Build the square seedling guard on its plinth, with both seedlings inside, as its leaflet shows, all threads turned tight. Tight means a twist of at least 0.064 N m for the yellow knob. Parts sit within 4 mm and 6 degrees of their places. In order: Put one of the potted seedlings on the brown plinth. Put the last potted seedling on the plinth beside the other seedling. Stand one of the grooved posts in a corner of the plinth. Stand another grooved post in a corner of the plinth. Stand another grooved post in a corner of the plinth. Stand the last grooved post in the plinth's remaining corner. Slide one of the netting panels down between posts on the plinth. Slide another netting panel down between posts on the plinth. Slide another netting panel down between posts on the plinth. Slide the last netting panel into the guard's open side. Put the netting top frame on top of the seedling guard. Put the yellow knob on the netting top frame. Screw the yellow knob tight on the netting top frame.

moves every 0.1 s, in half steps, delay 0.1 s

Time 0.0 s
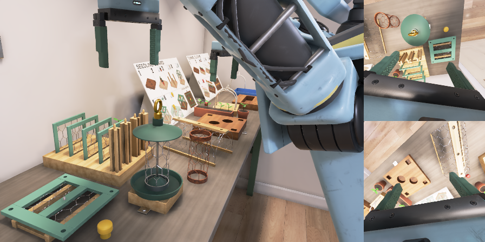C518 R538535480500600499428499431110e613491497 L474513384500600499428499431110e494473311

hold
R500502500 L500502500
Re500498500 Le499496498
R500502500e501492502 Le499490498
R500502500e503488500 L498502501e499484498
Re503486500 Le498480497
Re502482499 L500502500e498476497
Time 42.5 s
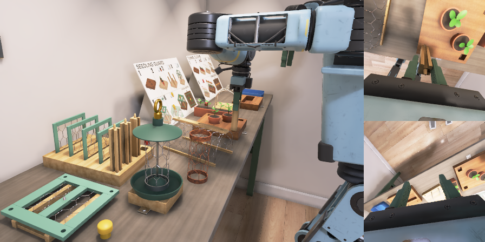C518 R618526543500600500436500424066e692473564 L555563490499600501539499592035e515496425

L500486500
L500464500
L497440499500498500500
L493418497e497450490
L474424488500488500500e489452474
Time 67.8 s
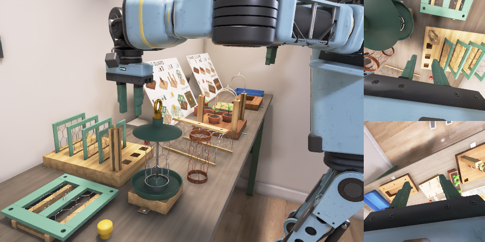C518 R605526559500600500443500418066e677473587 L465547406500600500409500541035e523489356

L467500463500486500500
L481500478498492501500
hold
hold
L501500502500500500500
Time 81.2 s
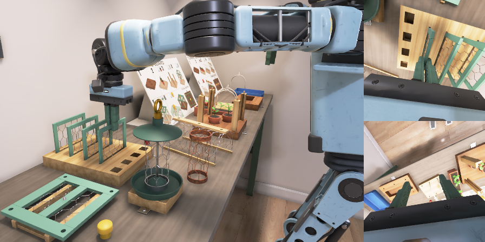C518 R605526559500600500443500418066e677473587 L452561425500600500406500535005e512493378

L513412514500494500500e505460491
L531414532500486500500e504464494
L549432552500478500500e502472499
L561452568500474500500e500478504
L569466575502470499500e495484513
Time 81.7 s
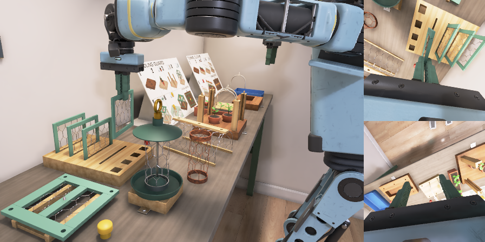C518 R605526559500600500443500418066e677473587 L462541436499600500402499520005e513484377

L573476578501468497500e494488520
L573474578502468499500e492486530
L575474577500468500500e492484535
L575474577500468500500e493482541
L573478578501468497500e492484548
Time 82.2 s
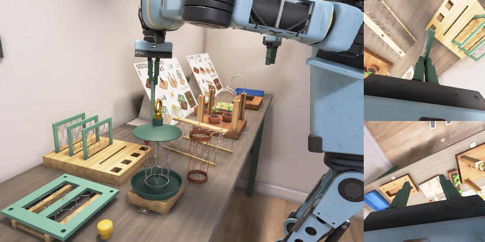C518 R605526559500600500443500418066e677473587 L483534457499600499401499490005e511480385

L571474579502466499500e494480552
L575478577499466498500e495482558
L573474578500468500500e498480561
L573476578502468499500e501478566
L573474578502468499500e504478569
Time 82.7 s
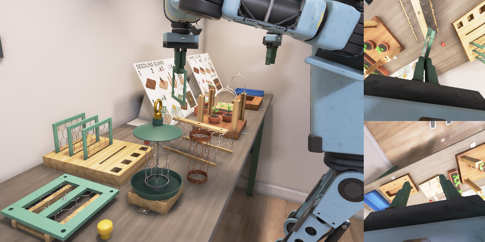C518 R605526559500600500443500418066e677473587 L503527478499600500408499460005e510474402

L575476577500468500500e509478573
L575476577500468500500e514474575
L573476578501468497500
L572474576502468499500
L572476576500468500500
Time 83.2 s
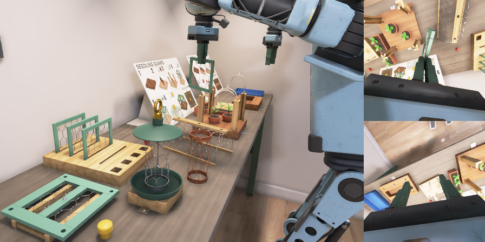C518 R605526559500600500443500418066e677473587 L523521499500600500425500434005e514468423

L572476576500468500500
L575476577502468499500e541476580
L575476577502468499500e549474579
L575480577500468500500e554482581
L571490575500468500500e555490578
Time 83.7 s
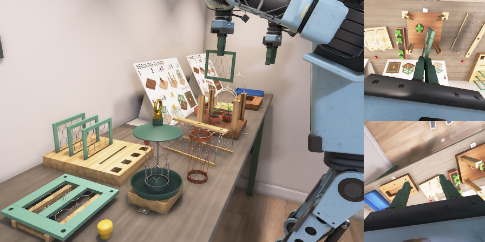C518 R605526559500600500443500418066e677473587 L543514521500600499448499414005e527463446

L555524558500474500500
L537550540502484499500
L518552520502492499500
L505538506
L500520500
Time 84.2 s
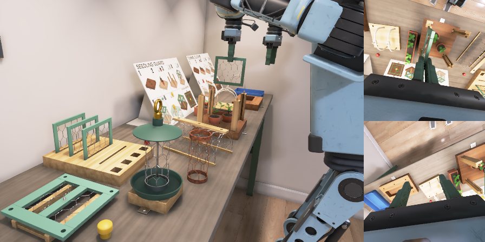C518 R605526559500600500443500418066e677473587 L552524530500600500461500408005e532467456

L499508498
hold
L500500500
L500500500
L502508499
L504516498
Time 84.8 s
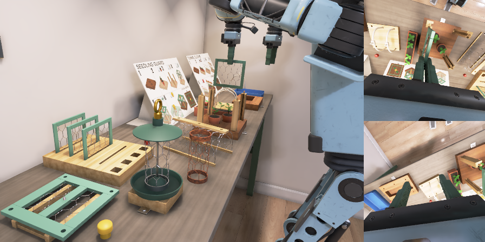C518 R605526559500600500443500418066e677473587 L552525530500600500461500408005e532468456

L501518497
L499516498
L500514500
L500514500
L500514500
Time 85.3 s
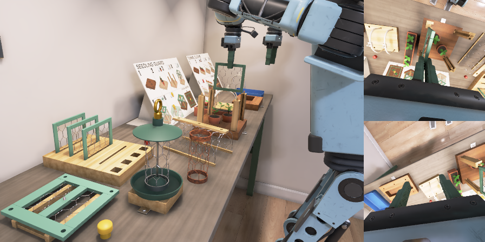C518 R605526559500600500443500418066e677473587 L553529530500600500461500408005e531470456

L500512500
L500506500
hold
hold
L500520500e501504502
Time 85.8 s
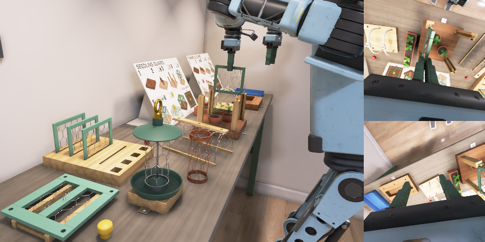C518 R605526559500600500443500418066e677473587 L553531530500600500461500408005e531471456

L500542500e499514503
L500562500e496528506
L500574500e496538506
L500576500e496540506
L500570500e498536505
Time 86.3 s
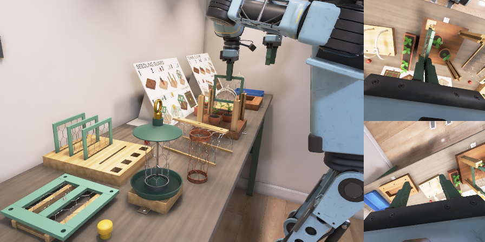C518 R605526559500600500443500418066e677473587 L553546530500600499461500408005e530479458

L501558497
L500538500
L500528500
L499522498
L499512498
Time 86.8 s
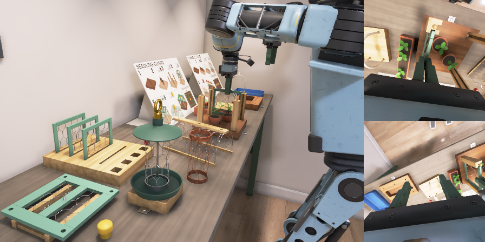C518 R605526559500600500443500418066e677473587 L553559530500600500461500408005e530485459

hold
hold
L500500500500500500517
hold
hold
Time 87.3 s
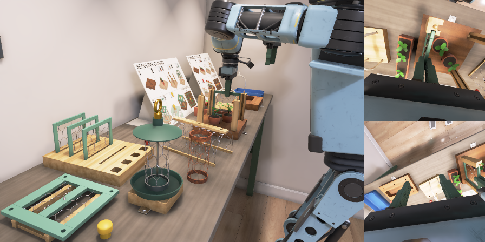C518 R605526559500600500443500418066e677473587 L553560530500600500461500408019e530486459

hold
L500488500
L500468500
L496444497500502500506
L491426491500504500500e495456485
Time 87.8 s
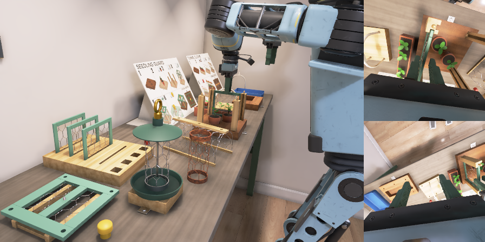C518 R605526559500600500443500418066e677473587 L552553529500600500460500408028e530482458

L477434471500512500500e482456467
L454464442500524500500e461474441
L440494422499530498500e448492423
L433500417500534500500
L436502418498534501500
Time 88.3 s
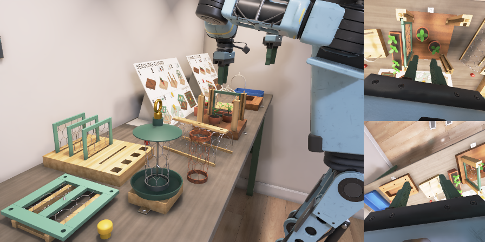C518 R605526559500600500443500418066e677473587 L540544514500600500441500419028e519476441

L439502418498534501500
L438504417500534500500
L436504418500534500500e473502411
L436504418498534501500e481500414
L436504418498534501500e485504414
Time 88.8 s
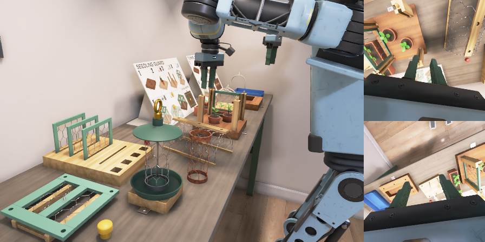C518 R605526559500600500443500418066e677473587 L523545491500600500418500442028e511477416

L436502418500532500500e492506413
L436504418500532500500e495510416
L434502418500534500500e500508418
L436506418498534501500e504510420
L436500418498534501500e508508425
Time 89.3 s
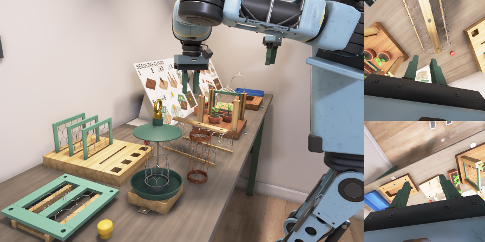C518 R605526559500600500443500418066e677473587 L505546468500600500404500471028e510479392

L436502418498534501500e512510428
L436504418500534500500e515510433
L436504418500534500500
L440504422500532500500
L447504430498530501500
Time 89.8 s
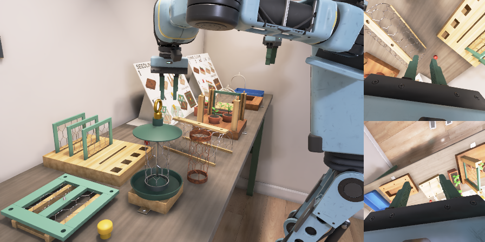C518 R605526559500600500443500418066e677473587 L488547446500600500400500502028e514482374

L455502444498524501500
L468500462501516502500
L482500477501510502500
hold
hold
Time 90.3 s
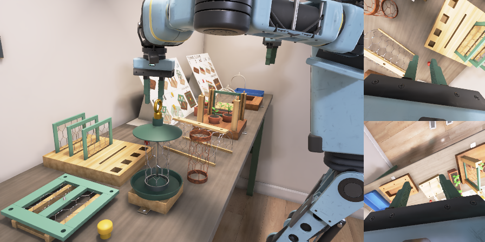C518 R605526559500600500443500418066e677473587 L481547436500600500401500516028e516484368

hold
L500500500
hold
B499504495
B499511488
B498519480
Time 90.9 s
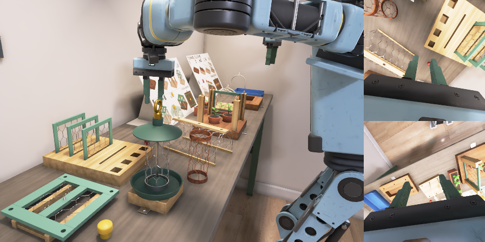C518 R606526559500600500443500418066e678473584 L480547437500600500401500517028e514484369

B498526473
B498530468
B498531466
B497531467
B497528470
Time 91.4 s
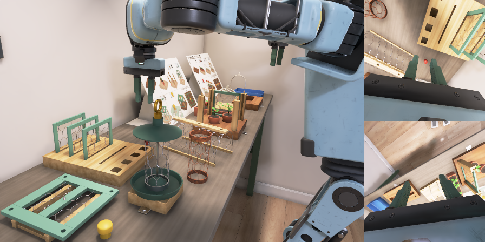C518 R610526547500600500433500426066e685473564 L470547441500600500404500529028e496484369

B498524474
B499518480
B499510488
hold
hold
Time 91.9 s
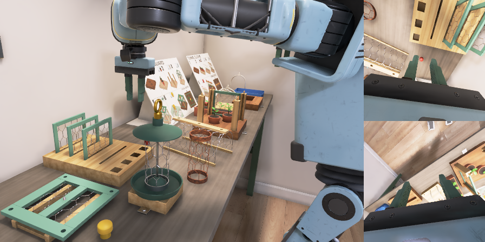C518 R611526540500600500428500430066e688473553 L465547444500600500406500535028e487484371

hold
hold
hold
hold
hold
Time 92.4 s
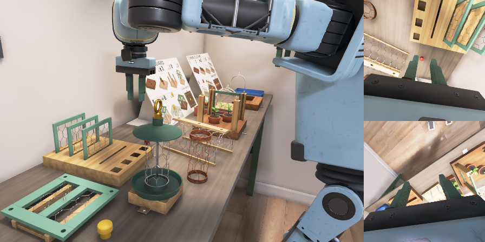C518 R612526541500600500428500430066e688473554 L466547444500600500406500535028e488484371

hold
L482504489
L458510477
L436518465
L423520458
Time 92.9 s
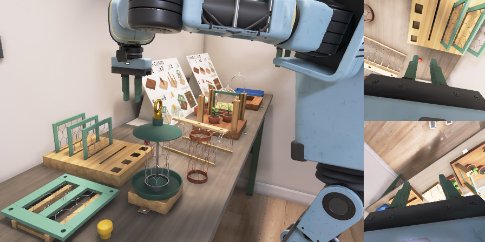C518 R612526541500600500428500430066e688473554 L460548441500600500406500535028e488485370

L421520454
L427518460
L446512471
L466508481e499498506
L483504490
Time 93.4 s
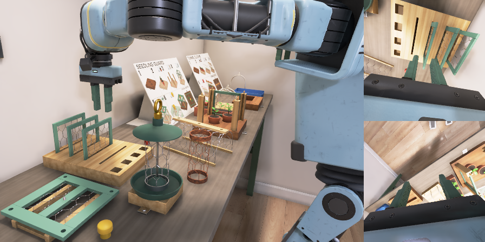C518 R612526541500600500428500430066e688473554 L442553431500600500406500535028e488488370

hold
hold
L500500500
L499502498
L498518497
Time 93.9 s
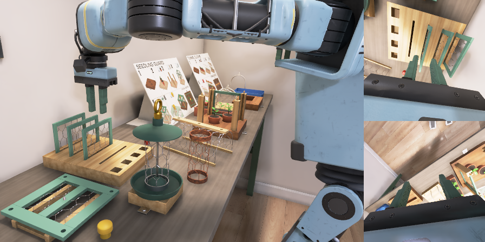C518 R612526541500600500428500430066e688473554 L440553430500600500406500535028e488487370

L498536494
L499544496
L499542498
L499536498
L499530498
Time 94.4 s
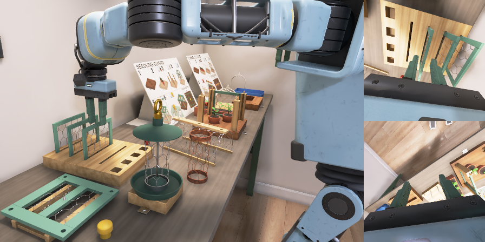C518 R612526541500600500428500430066e688473554 L440564429500600500406500535028e487491371

L500518500
hold
hold
L500500500500500500472
hold
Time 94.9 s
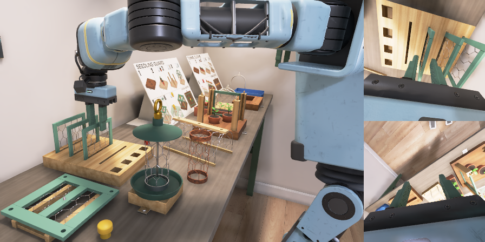C518 R612526541500600500428500430066e688473554 L440566429500600500406500535019e487492372

hold
hold
hold
hold
L500478500
L501452502
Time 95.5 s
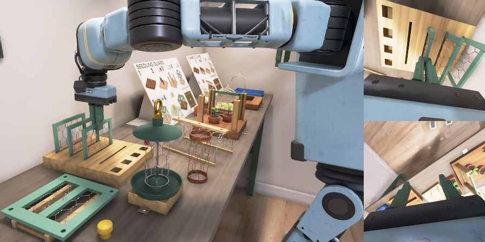C518 R612526541500600500428500430066e688473554 L440565429500600500406500535005e487492371

L505428504e503470488
L513416508e503466490
L537418522
L559428538
L576454548
